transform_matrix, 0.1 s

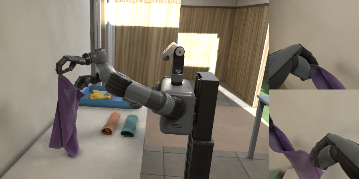R 615 -3 1183, 32 77 -55, 95 -30 13, 0, tips 17 43 122, 24 56 125, 6 54 124, -13 49 121. L 658 121 1311, 54 35 -77, -65 -41 -64, 0, tips 17 -46 120, 25 -58 124, 6 -58 125, -13 -52 121. Base. Camera 157 1263 1605, 9 -95 -30, -99 -11 3
right matrix: 0.064 0.946 0.318 0.615 0.566 -0.297 0.769 -0.003 0.822 0.131 -0.554 1.183; gripper: 0.000; thumb: 0.017 0.043 0.122; index: 0.024 0.056 0.125; middle: 0.006 0.054 0.124; ring: -0.013 0.049 0.121
left matrix: 0.536 -0.648 0.541 0.658 -0.844 -0.408 0.348 0.121 -0.005 -0.643 -0.766 1.311; gripper: 0.000; thumb: 0.017 -0.046 0.120; index: 0.025 -0.058 0.124; middle: 0.006 -0.058 0.125; ring: -0.013 -0.052 0.121
base: 0.000 0.000 0.000

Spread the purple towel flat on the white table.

right matrix: 0.037 0.941 0.338 0.619 0.636 -0.283 0.718 -0.007 0.771 0.188 -0.608 1.193; thumb: 0.021 0.070 0.107; index: 0.022 0.036 0.115; middle: 0.006 0.045 0.120
left matrix: 0.414 -0.698 0.584 0.657 -0.910 -0.314 0.269 0.132 -0.004 -0.643 -0.766 1.301; thumb: 0.021 -0.068 0.108; index: 0.023 -0.041 0.117; middle: 0.006 -0.048 0.119; ring: -0.013 -0.053 0.121
